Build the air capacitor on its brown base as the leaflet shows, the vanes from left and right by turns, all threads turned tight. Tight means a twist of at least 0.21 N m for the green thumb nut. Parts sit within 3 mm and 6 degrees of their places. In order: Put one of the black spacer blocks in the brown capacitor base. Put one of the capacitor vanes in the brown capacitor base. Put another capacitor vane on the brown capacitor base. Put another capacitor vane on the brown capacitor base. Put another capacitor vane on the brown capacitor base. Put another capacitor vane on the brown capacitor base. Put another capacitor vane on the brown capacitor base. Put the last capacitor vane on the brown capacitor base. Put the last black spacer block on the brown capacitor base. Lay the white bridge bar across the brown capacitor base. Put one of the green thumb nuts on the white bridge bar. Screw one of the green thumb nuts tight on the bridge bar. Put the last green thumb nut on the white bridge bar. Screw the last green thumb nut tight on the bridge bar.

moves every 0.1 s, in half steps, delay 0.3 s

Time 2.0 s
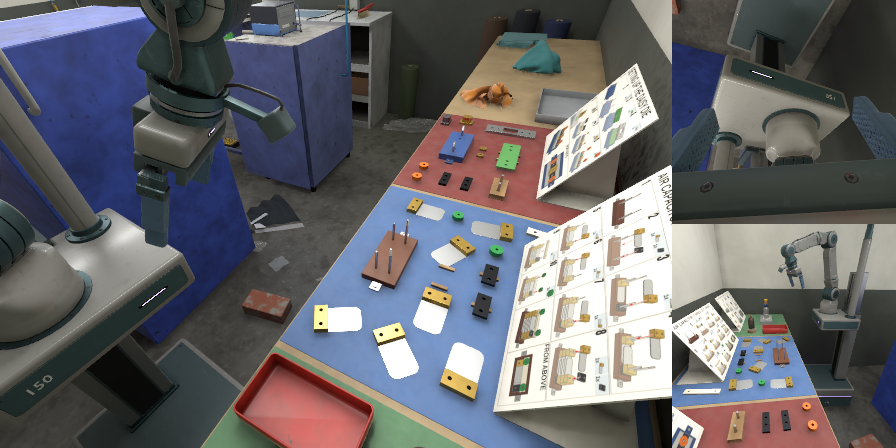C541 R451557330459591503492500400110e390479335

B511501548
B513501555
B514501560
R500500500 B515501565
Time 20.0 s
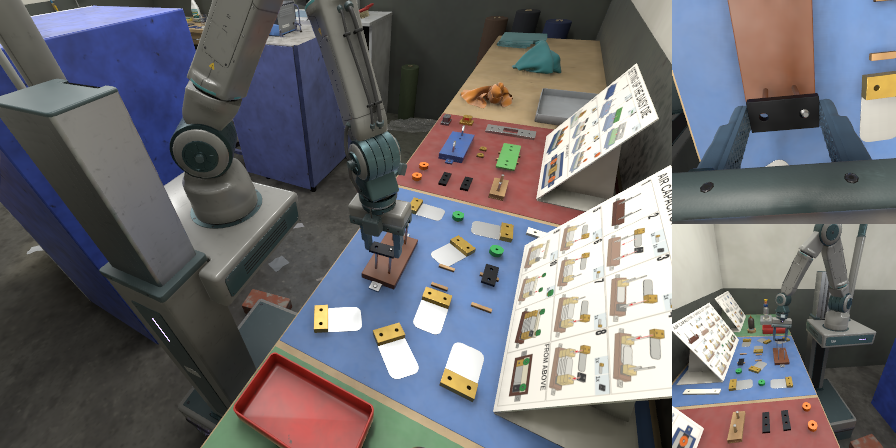C541 R521625373510599503587492451056e483491404

R500510500496500514500
R500510500496500512500
R500510500499500508500
R500512500
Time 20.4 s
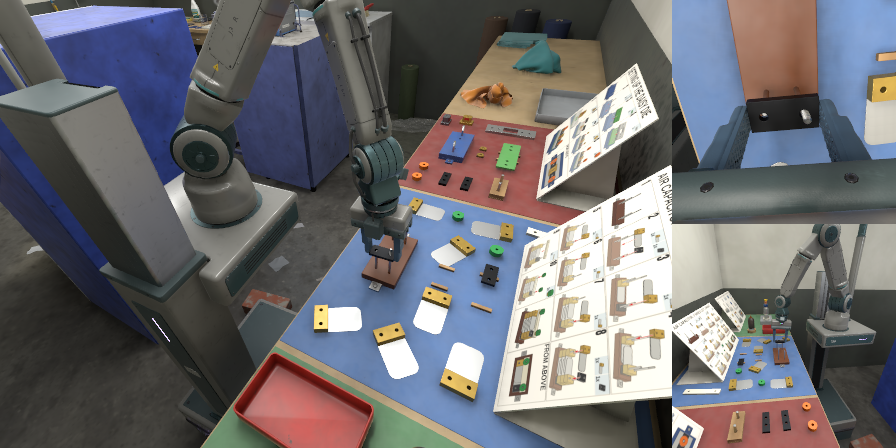C541 R520627373506600502587495451056e487493406

R500512500500500500500
R500512500
R500510500
R500510500
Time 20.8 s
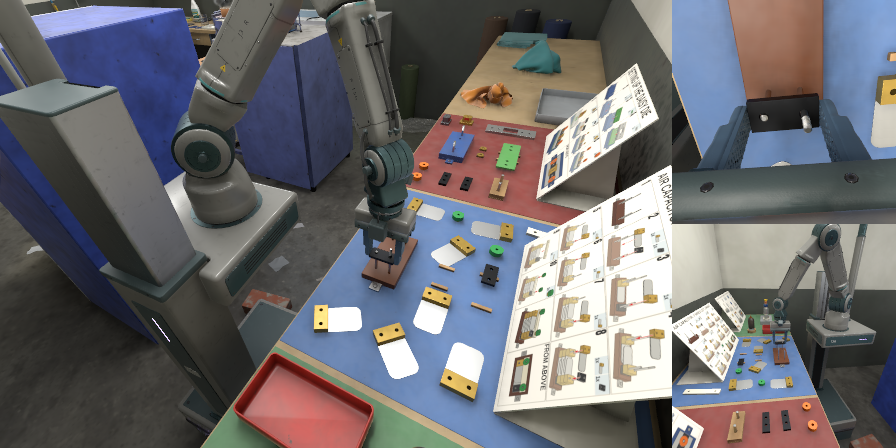C541 R520629373500600500587500451056e491496409

R500512500
R500512500
R500510500
R500510500
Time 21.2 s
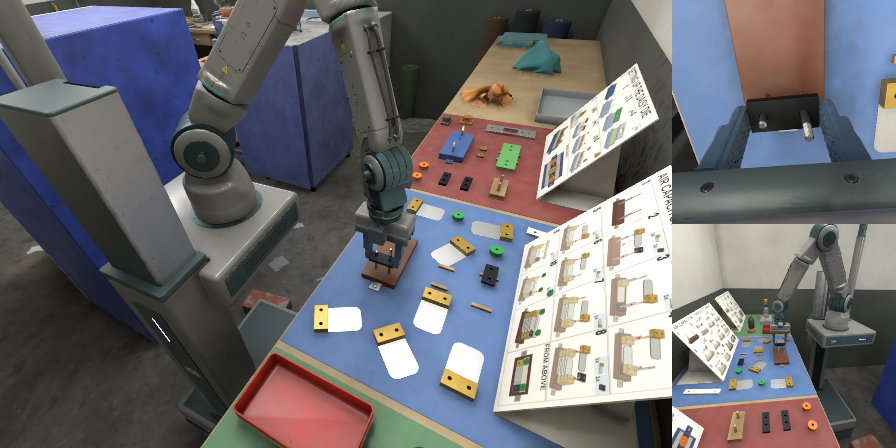C541 R520632373500600500587500451056e492497408

R500512500
R500512500
R500512500
R500510500
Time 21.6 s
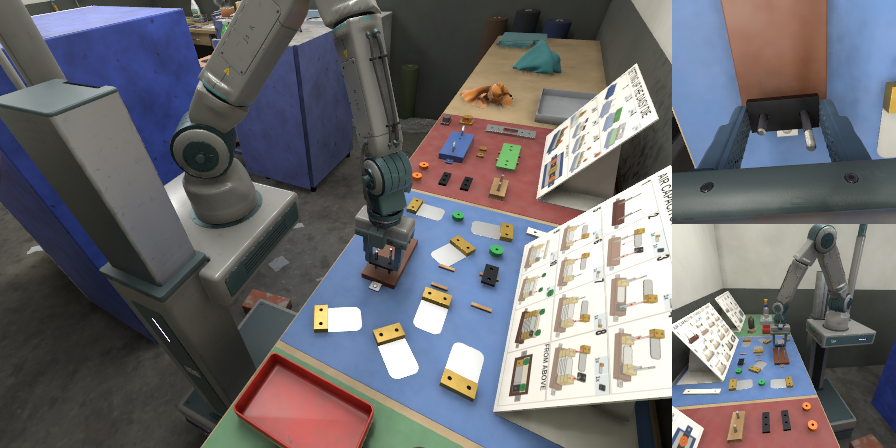C541 R520634373500600500587500451056e494499407

R500510500
R500512500
R500512500
R500512500e508508501
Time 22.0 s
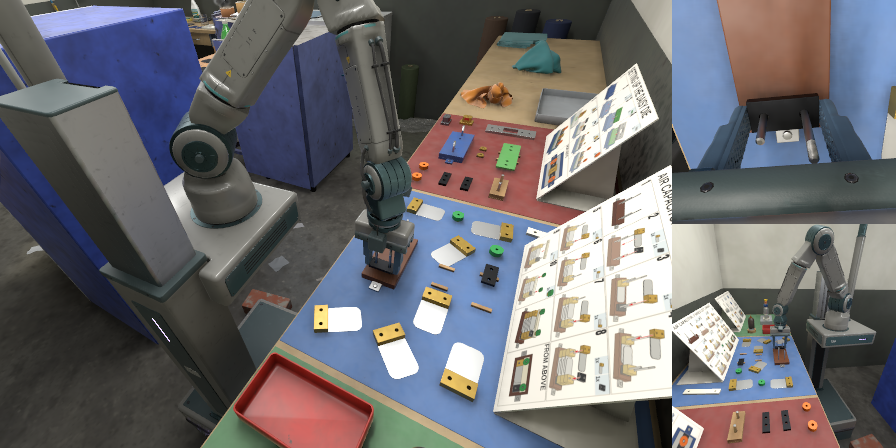C541 R520637373500600500587500451056e496500406

R500510500
R500508500
hold
hold
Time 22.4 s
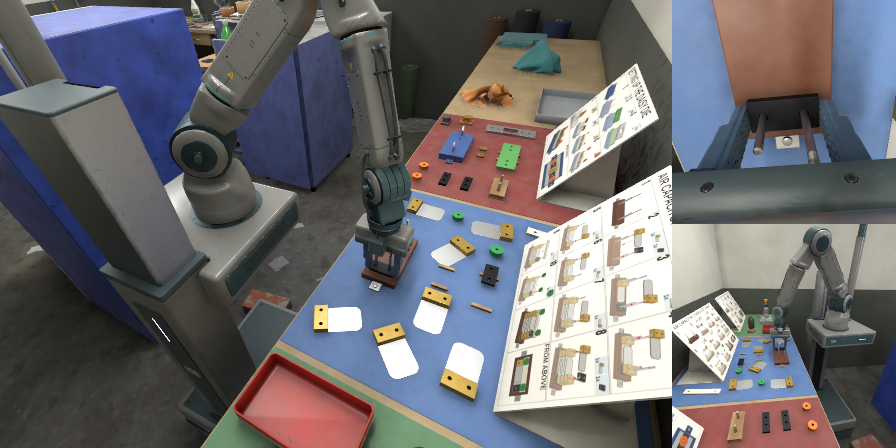C541 R520639373500600500587500451056e497502405

R500500500
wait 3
R500500500500500500514
hold
hold
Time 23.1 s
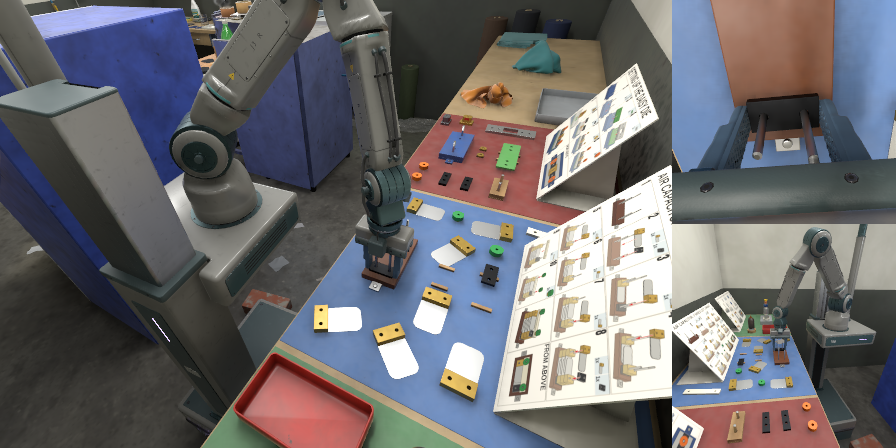C541 R521640373500600500587500451056e498502405

hold
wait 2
R500478500
R500450500
R500416502
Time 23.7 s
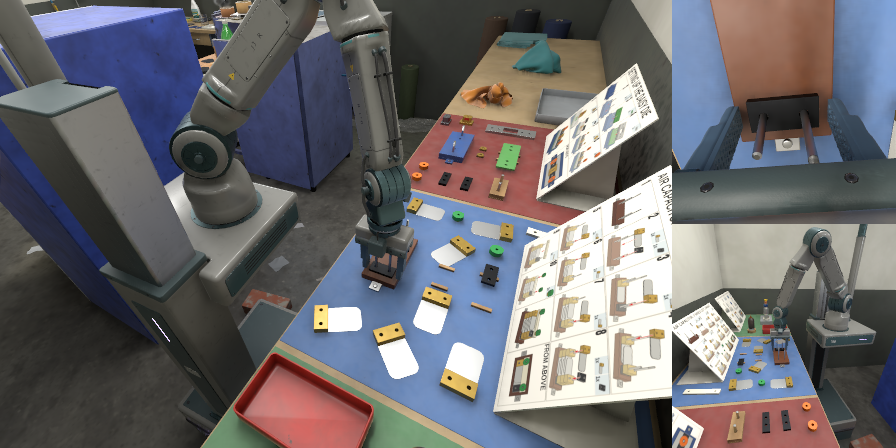C541 R521640373500600500587500451070e498502405

R504398503500504500500
R519400507500522500500
R536420514500542500475e466484551
R551458520500558502500
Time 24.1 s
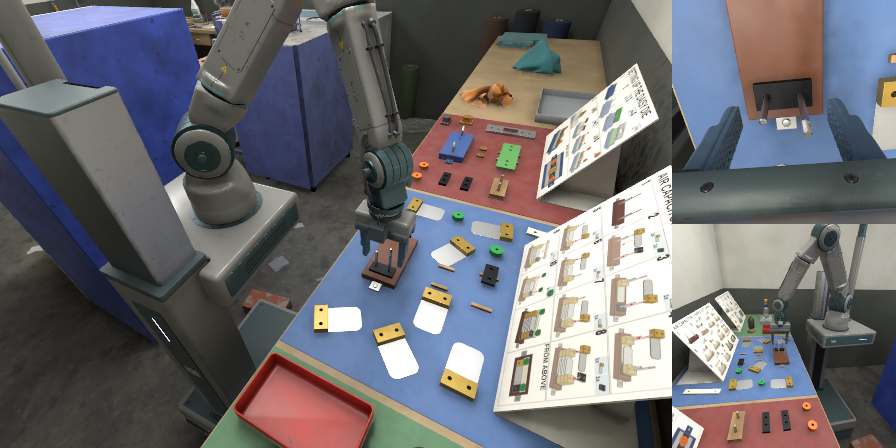C541 R521627373501600500587500451070e491497409

R559492522500568502500
R560512520500574500500
R557520521500574500500
R555526521500572500500e547554546
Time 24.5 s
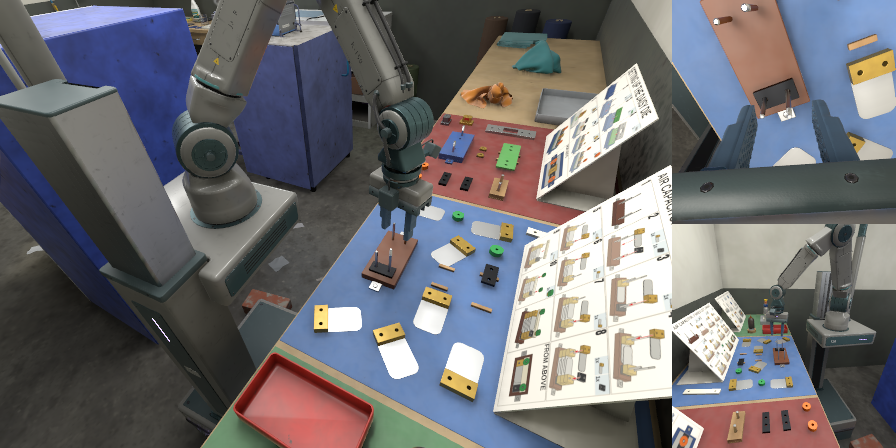C541 R529614376500600500566500425045e483492419

R557528521500572498500e546558544
R555530521500574498500e542558539
R553530521502574498500e539558535
R551532520502572498500
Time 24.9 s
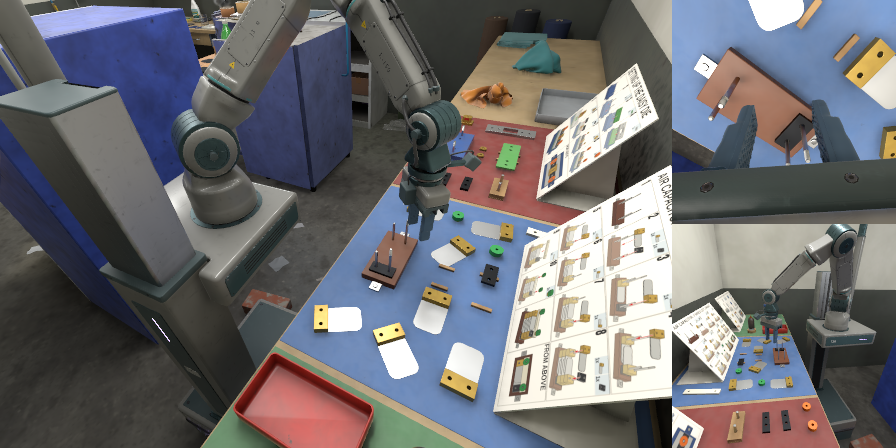C541 R541618381500600499518499402045e493502429

R554532519500572500500
R554530519500572500500
R553532521500572498500
R555534521500572498500e529564521
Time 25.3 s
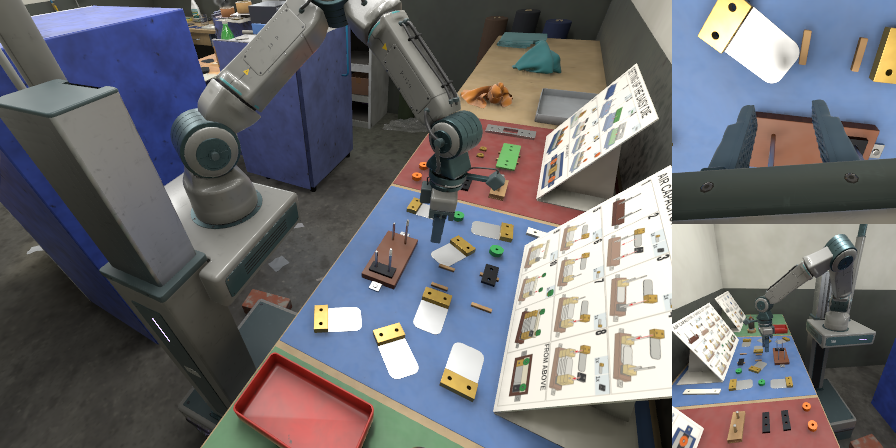C541 R552625385500600500464500407045e501515437

R557534521500568498500e530566517
R553532521500546500500e525556508
R544528517500522500500e520542499
R525516510502508498500e511522498
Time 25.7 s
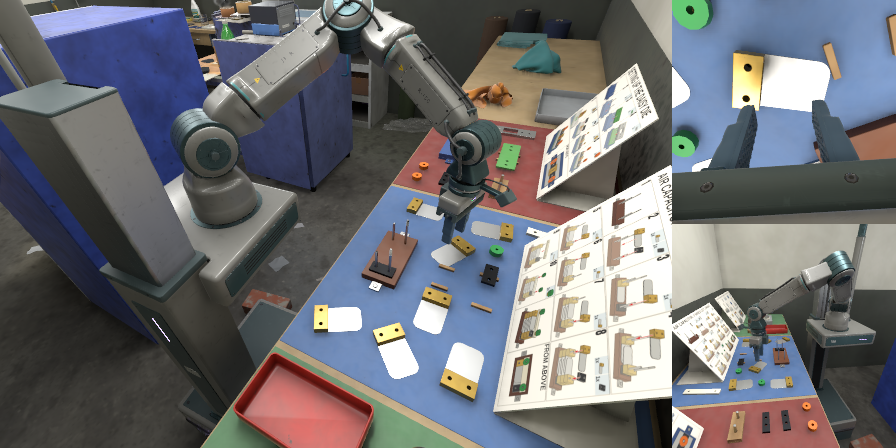C541 R564632389500600500422499438045e508528442

Re502504498
hold
hold
R498516498
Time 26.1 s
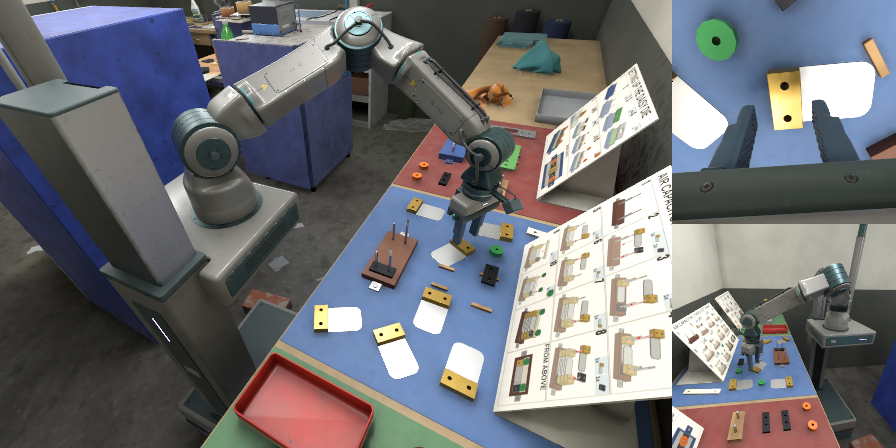C541 R572637392500600500413500451045e512538443

R496530497
R498534498
R500528500
R500518500
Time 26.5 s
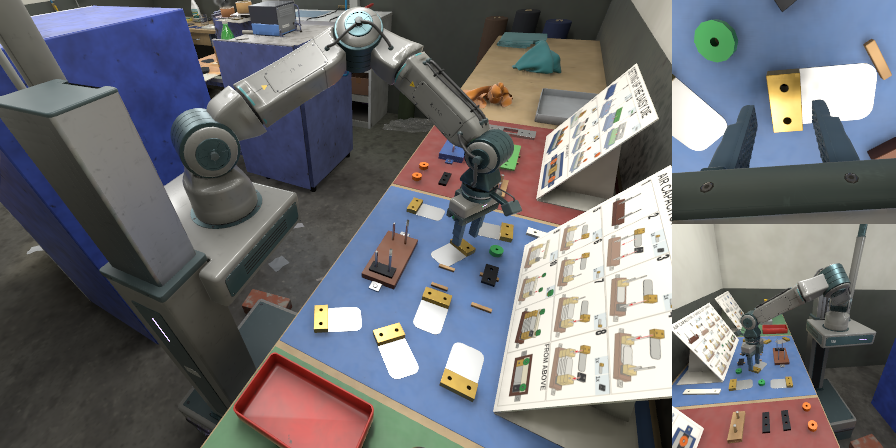C541 R572639392500600500413500451045e513538442

R500506500498498500500
hold
R498500500500500500470
R498500500
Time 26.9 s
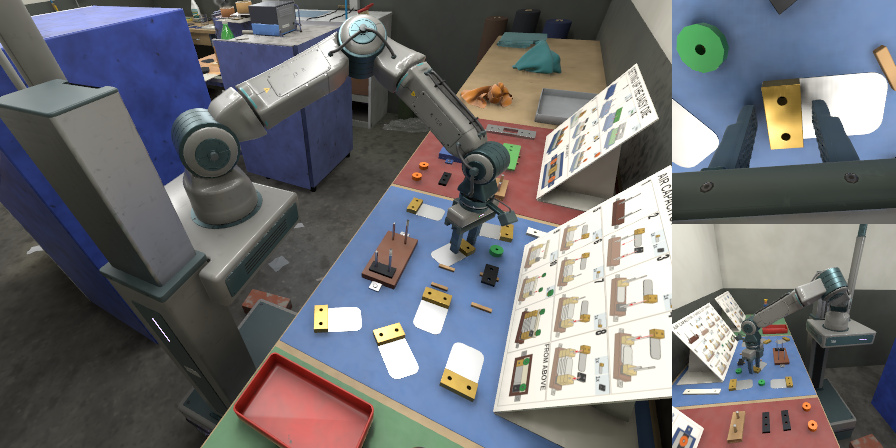C541 R572644392500600500413500451045e514541442

hold
hold
hold
hold
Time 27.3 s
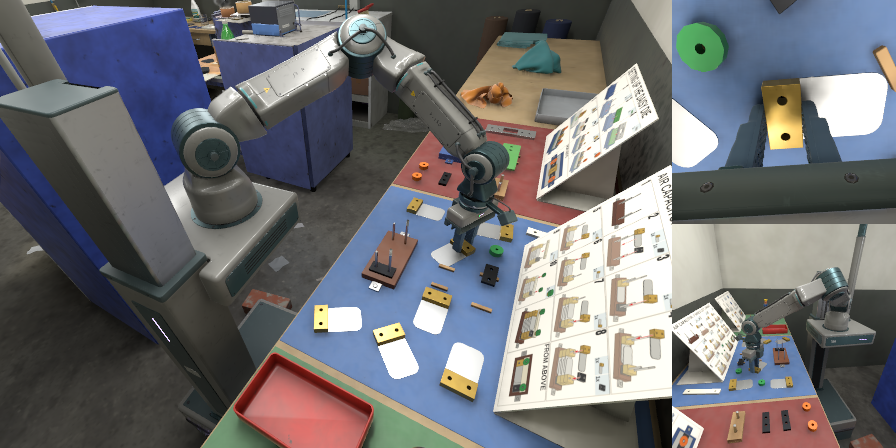C541 R571644392500600500413500451028e514541442

R498476500
R490450500500498500500
R463428504498486500500
R434420508496470501500e447424530
R415418511496460501500e432416532
R407420510494454501500
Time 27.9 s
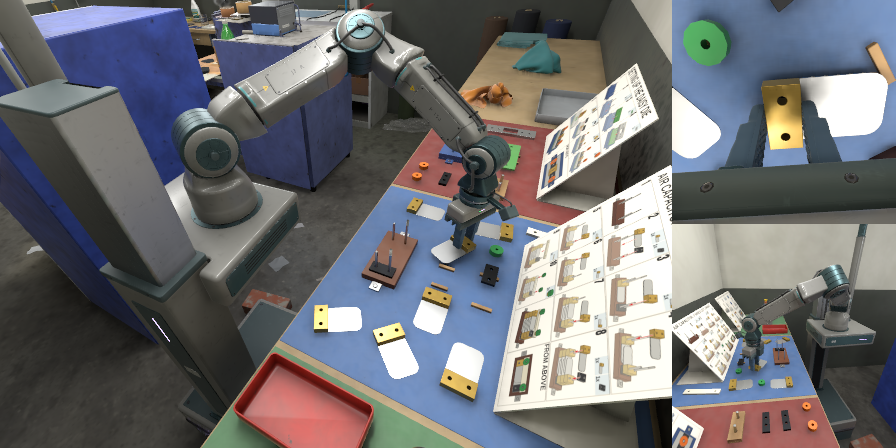C541 R571639392500600500413500450028e512538442

R403424509494452501500
R405432509494454501500
R416464509496466501500
R432496507498478502500
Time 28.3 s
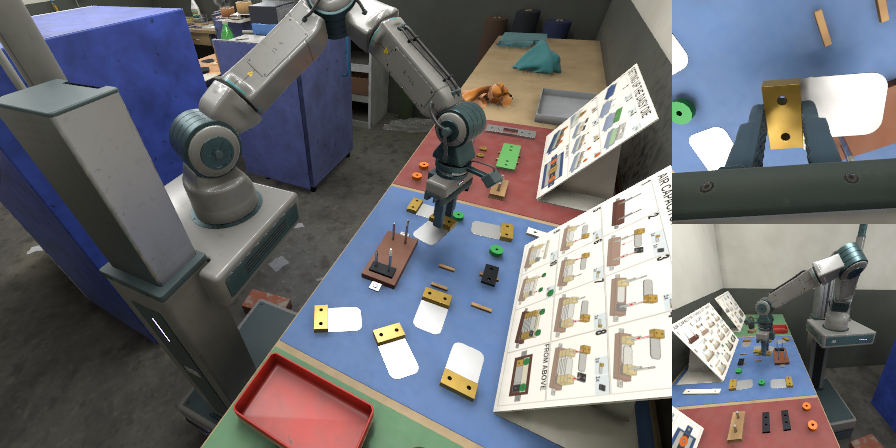C541 R554622394501600497430498429028e499520448

R455516505498490502500e481488507
R475522504
R489516502
hold
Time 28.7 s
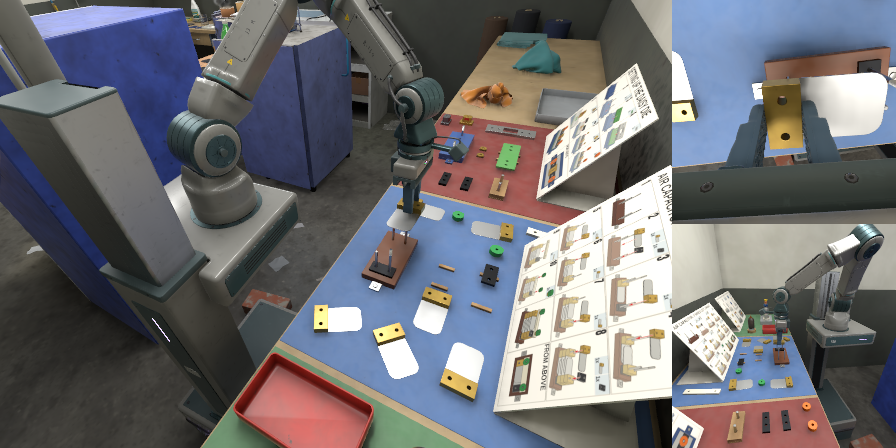C541 R537614396502600494450496413028e483505448

hold
hold
hold
R500502500
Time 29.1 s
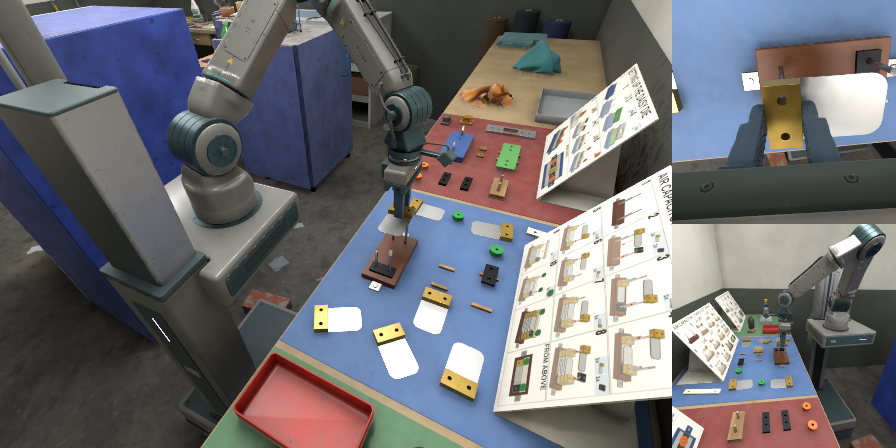C541 R533618396502600494451495413028e483505449

R500508500
R498512500500498500500
R498512500
R498510500
R500510500
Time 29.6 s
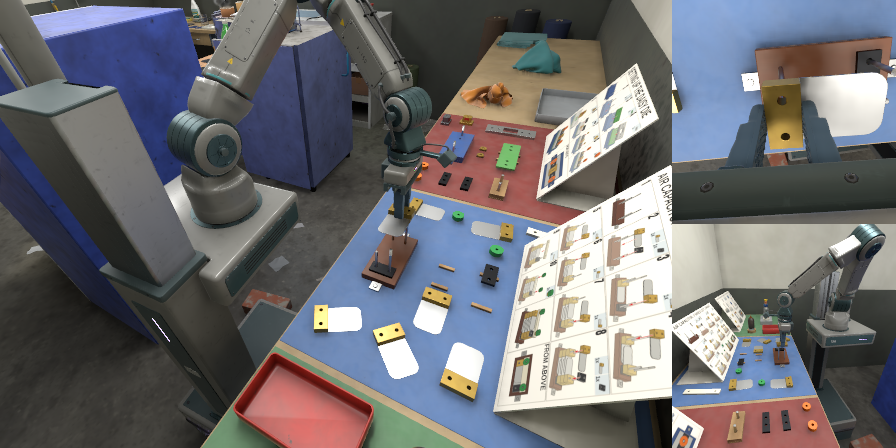C541 R533618396502600494451495413028e484505449

R500510500
R500510500
R500510502
R500510502
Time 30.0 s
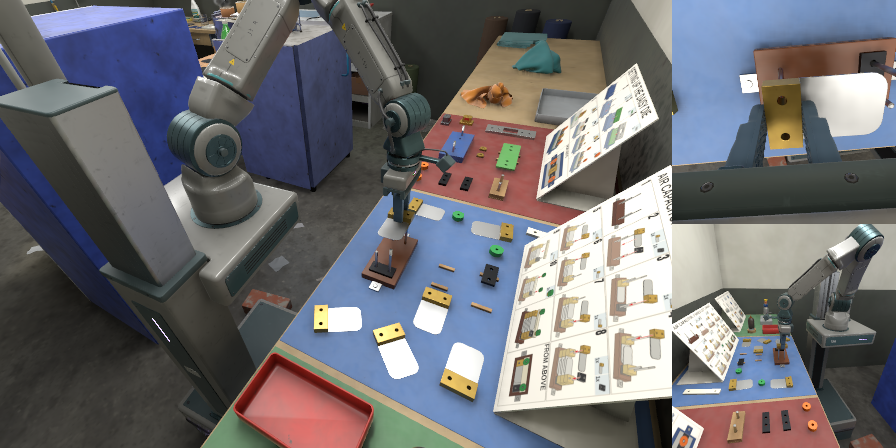C541 R533621396502600494452495412028e485506449

R500510502
R500512502
R498512502
R498512502504500501500
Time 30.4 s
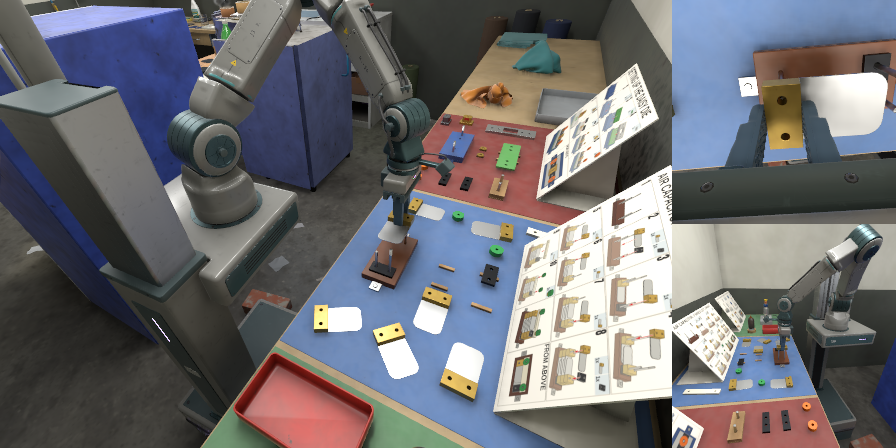C541 R533623396502600493452495412028e486507449

R498510502506500503500
R500510500508500503500
R500510500508500503500
R500510500506500501500
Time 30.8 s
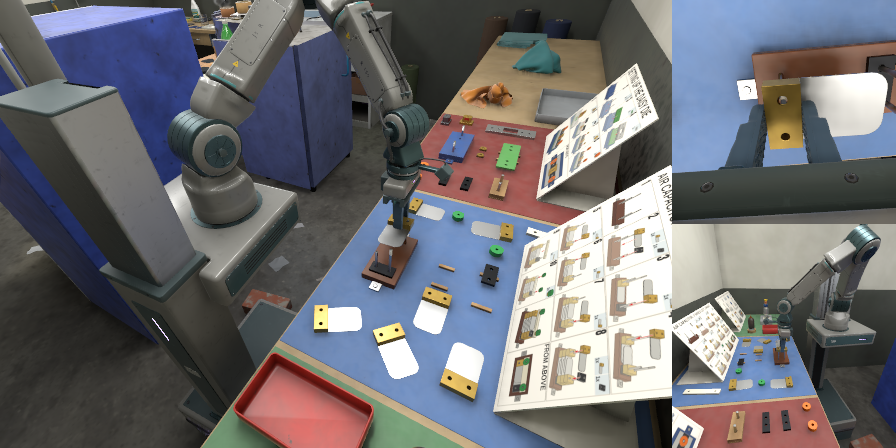C541 R533626396502600494452496412028e488508448

R500510500
R498510500
R498510500
R500510500
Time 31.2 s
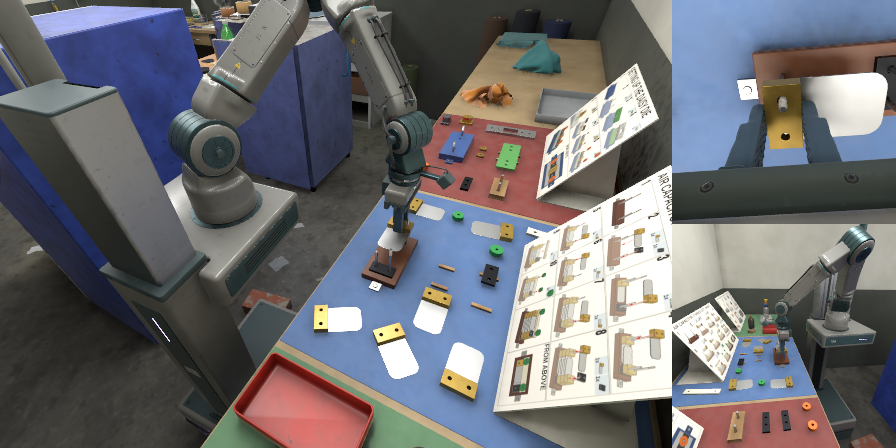C541 R533628396500600499452500412028e491509445

R500510500
R500510500
R500510500
R500510500
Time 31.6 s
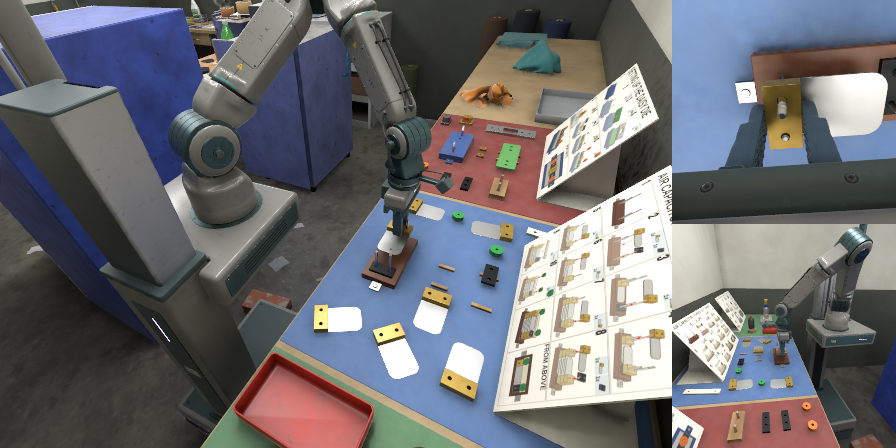C541 R533631396500600500452500412028e493510444

R500510500
R500510500
R500510500
R500510500e506510503
